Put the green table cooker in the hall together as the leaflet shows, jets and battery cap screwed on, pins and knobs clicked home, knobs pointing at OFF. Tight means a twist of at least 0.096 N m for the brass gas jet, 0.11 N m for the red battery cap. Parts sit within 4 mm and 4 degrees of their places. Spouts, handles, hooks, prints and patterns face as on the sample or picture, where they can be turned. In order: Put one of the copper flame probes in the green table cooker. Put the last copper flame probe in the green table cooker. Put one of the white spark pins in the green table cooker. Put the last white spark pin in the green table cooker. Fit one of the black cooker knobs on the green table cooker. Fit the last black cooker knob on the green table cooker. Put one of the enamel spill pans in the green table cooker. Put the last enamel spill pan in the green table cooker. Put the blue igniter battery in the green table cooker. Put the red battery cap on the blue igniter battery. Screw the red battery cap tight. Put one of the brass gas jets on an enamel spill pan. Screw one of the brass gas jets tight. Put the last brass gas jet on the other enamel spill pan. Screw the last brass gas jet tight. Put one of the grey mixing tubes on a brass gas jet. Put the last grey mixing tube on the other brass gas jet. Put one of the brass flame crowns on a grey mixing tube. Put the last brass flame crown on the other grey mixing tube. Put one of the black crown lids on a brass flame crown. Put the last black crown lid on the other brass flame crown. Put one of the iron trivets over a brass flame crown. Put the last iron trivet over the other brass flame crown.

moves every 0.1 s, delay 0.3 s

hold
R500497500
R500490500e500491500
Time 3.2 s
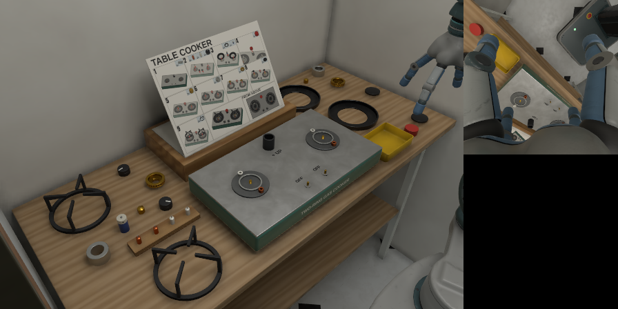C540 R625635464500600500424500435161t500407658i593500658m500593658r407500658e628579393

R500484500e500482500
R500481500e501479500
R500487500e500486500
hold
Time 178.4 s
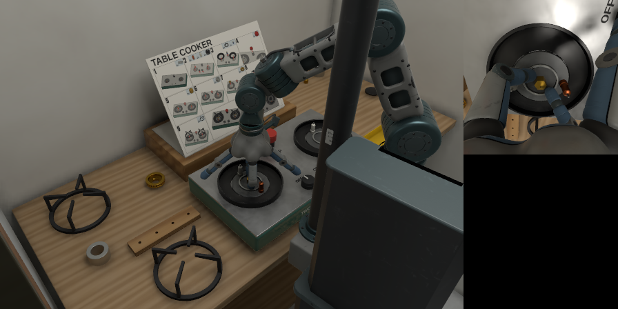C540 R509686446500600500511500401028t500477657i623500639m500524657r377500639e567580438

R500500500500496500500t500505500m500495500
R500500500500491500500
Rt500505500m500495500
R501500500500501500500t500505500m500495500
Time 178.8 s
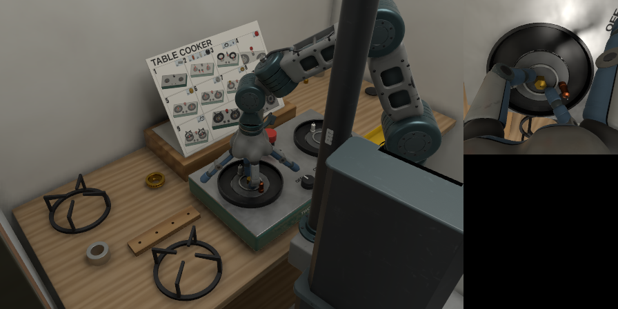C540 R509686446500600500516500401028t500477657i624500639m500524657r376500638e567580438

R501500500500524500500t500505500m500495500
R500500500500546500500t500499500m500495500
R500500499500558500500t500503498m500496498
R500500499500561500500t500508496i498500502m500489494r504500503
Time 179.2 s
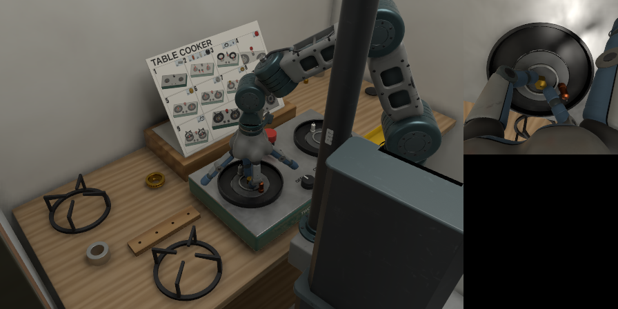C540 R509686446500600500523500403017t500482658i624500639m500518657r376500638e567580438

R500500500500561500500t500513494i494500505m500484491r506500505
R500499500500561500500t500513493i493500506m500483490r507500505
R500499500500560500500i493500506m500482490r507500505
R500499500500560500500t500512494i493500505r507500505
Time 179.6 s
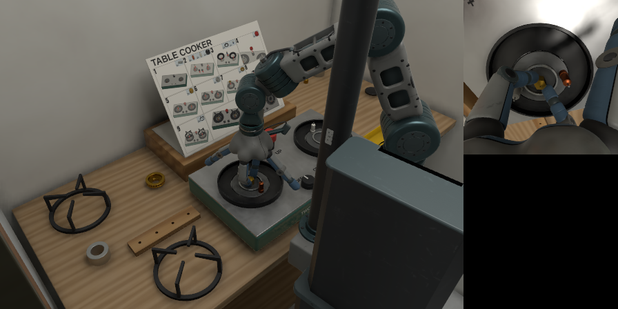C540 R509686446500600500451500413015t500483657i623500639m500516658r377500639e567579438

R500499500500561500500i493500505r506500504
R500499500500557500500i493500505r506500504
R500499500500536500500i493500505r505500504
R501499500500514500500i493500505r505500503
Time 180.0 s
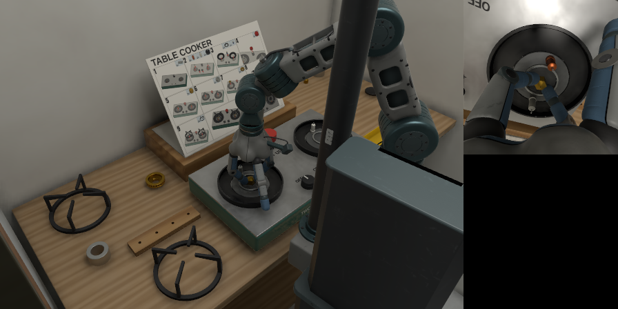C540 R509687446500600500404500471013t500484657i617500645m500516657r384500644e567579437

Ri495500503r505500503
Ri499500500r506500504
hold
R500499500500499500500t500506497i502500499m500491495r501500501
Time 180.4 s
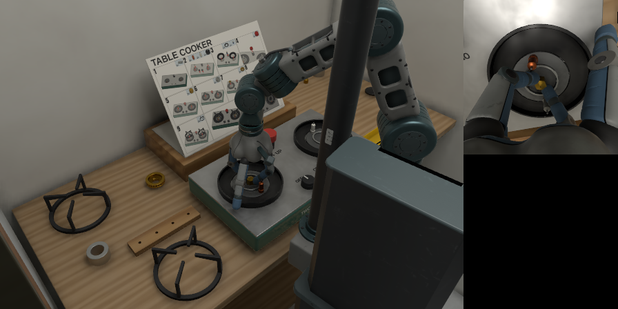C540 R509687446500600501407500535013t500484657i607500651m500516657r391500649e566579437

R500499500500497500500t500499500i499500501m500499500r497500498
R500499500500484500500t500498500i499500501m500502500
R500499500500464500500t500496500m500504500
R500500500500449500500t500494500i505500497m500507500r494500496
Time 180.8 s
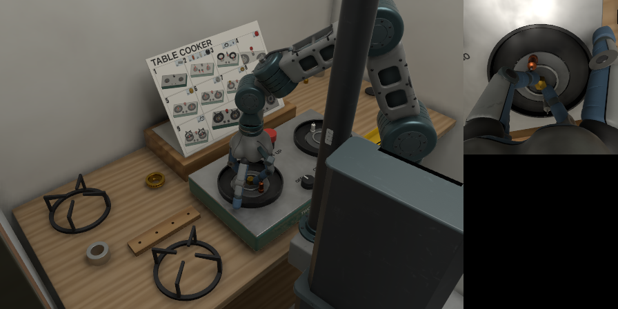C540 R509687446500600501406500535013t500484657i606500652m500516657r396500653e566579437

R500500500500444500500t500494500i510500493r490500493
R500500500500443500500t500497500m500504500r487500491
R500500500500442500500i507500495r489500492
R500500500500442500500i506500495r492500494
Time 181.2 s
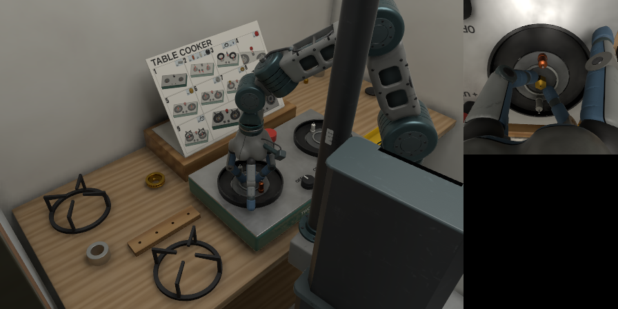C540 R509686446500600500400500491021t500480657i606500652m500520658r392500650e567579437

R500500500500443500500i506500495r495500496
R500500500500443500500i506500495
R500500499501443500500i505500495
R500500499501455500500i505500496r499500499
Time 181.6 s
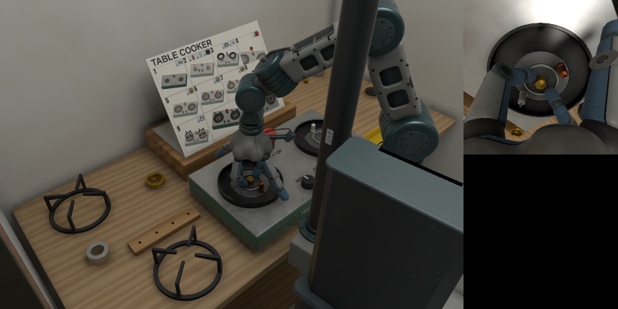C540 R509686446500600500439500421028t500477657i616500645m500524658r379500641e567579438

R501500500500477500500
R501500501500494500500
hold
hold
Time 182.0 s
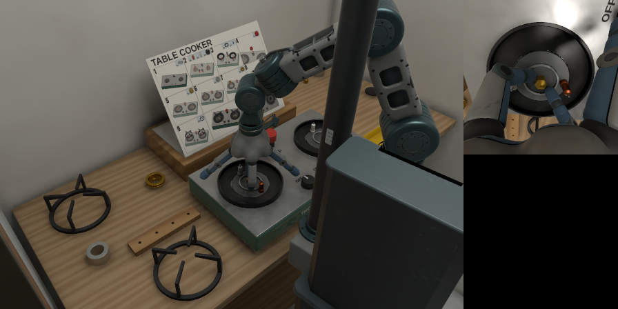C540 R509686446500600500511500401028t500477657i622500640m500524658r376500638e567579437

R500499499500496500500t500504500m500495500
R500499499500491500500
R500500500500493500500t500504500m500495500
R500500500500501500500t500504500m500494500
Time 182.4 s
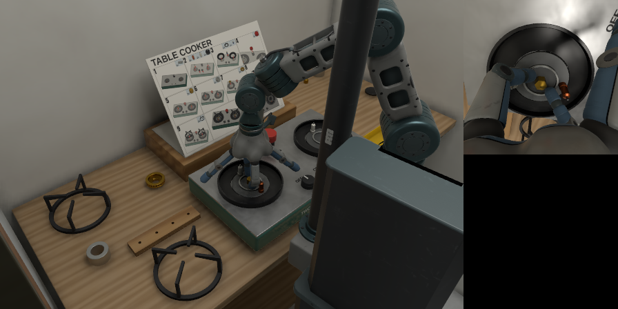C540 R509687446500600500516500401028t500477657i624500638m500524658r376500638e567579438

R500500500500524500500t500504500m500495500
R500500500500547500500t500504500m500494500
R500500500500558500500t500502499m500496498
R500500500500560500500t500506497i498500502m500489494r504500504
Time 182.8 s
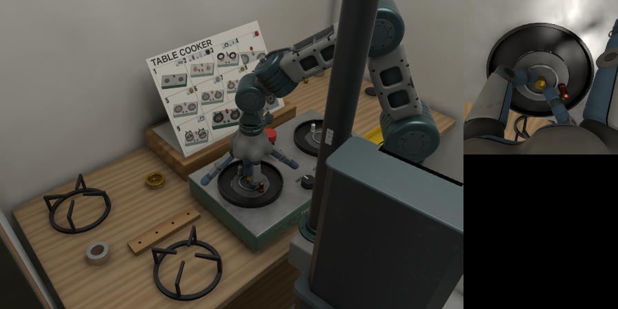C540 R509686446500600500523500403018t500481657i624500638m500518658r376500638e567579438

R500500500500561500500t500510494i494500505m500483490r507500506e501504501
R500500500500561500500t500511494i493500506m500481489
R501500500500561500500t500512494i493500506r507500505
R500500500500560500500i493500505r507500505
